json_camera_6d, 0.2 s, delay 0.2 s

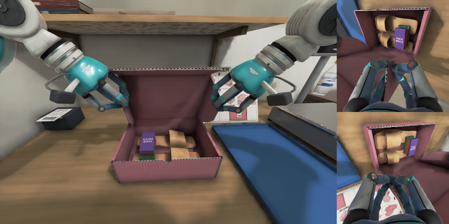R 134 -18 310, -50 59 64, -54 -78 30, 3, tips 0 -9 119, 0 0 114, 0 7 117, -20 0 122. L -126 -23 306, 49 56 66, -49 81 -32, 2, tips 0 6 116, 12 0 121, 0 -10 120, -12 0 118. Base. Head -3 29. Camera 341, 0 -88 -48
{"right": {"position": [0.134, -0.018, 0.310], "rotation": [-0.677, 0.195, -0.709, -0.542, -0.784, 0.302], "gripper": 0.003, "thumb": [0.000, -0.009, 0.119], "index": [0.000, 0.000, 0.114], "middle": [0.000, 0.007, 0.117], "ring": [-0.020, 0.000, 0.122]}, "left": {"position": [-0.126, -0.023, 0.306], "rotation": [0.720, 0.166, -0.674, -0.490, 0.809, -0.324], "gripper": 0.002, "thumb": [0.000, 0.006, 0.116], "index": [0.012, 0.000, 0.121], "middle": [0.000, -0.010, 0.120], "ring": [-0.012, 0.000, 0.118]}, "base": [0.000, 0.000, 0.000], "head": [-0.049, 0.498]}

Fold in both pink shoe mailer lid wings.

{"right": {"position": [0.129, -0.014, 0.305], "rotation": [-0.653, 0.189, -0.734, -0.554, -0.780, 0.291], "gripper": 0.000, "thumb": [0.000, 0.012, 0.101], "index": [-0.021, 0.000, 0.093], "middle": [0.000, -0.022, 0.090], "ring": [0.024, 0.000, 0.084]}, "left": {"position": [-0.121, -0.012, 0.305], "rotation": [0.699, 0.171, -0.694, -0.504, 0.806, -0.309], "gripper": 0.000, "thumb": [0.000, -0.002, 0.110], "index": [-0.018, 0.000, 0.097], "middle": [0.000, 0.018, 0.098], "ring": [0.016, 0.000, 0.100]}, "base": [0.000, 0.000, 0.000], "head": [-0.050, 0.499]}
